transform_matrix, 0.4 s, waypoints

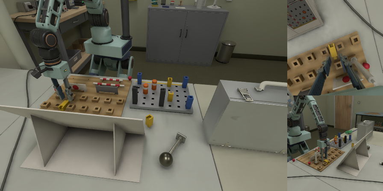R 506 25 58, 1 -1 -100, 4 -100 1, 35. Base. Camera 961 534 533, -76 -18 -63, -26 97 3
matrix: 0.999 0.037 0.006 0.506 0.037 -0.999 -0.007 0.025 0.006 0.007 -1.000 0.058; gripper: 0.035
base: 0.000 0.000 0.000

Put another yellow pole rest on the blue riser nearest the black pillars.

matrix: 0.999 0.048 0.008 0.506 0.048 -0.999 -0.007 0.025 0.007 0.007 -1.000 0.050
